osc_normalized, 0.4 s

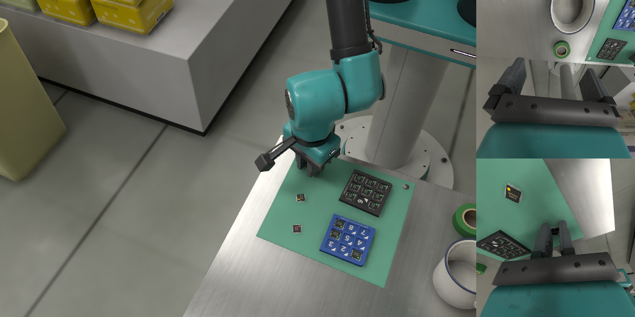R 634 -59 13, -5 2 -100, -28 -96 0, 15. L 655 271 200, 0 0 -100, 0 -100 0, 94. Camera 1093 120 710, -47 -36 -81, -52 85 -8

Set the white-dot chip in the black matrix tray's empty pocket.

[0.008, 0.033, 0.031, 0.008, -0.001, -0.086, 0.71, 0.000, -0.003, 0.000, 0.000, 0.000, 0.000, -1.00]
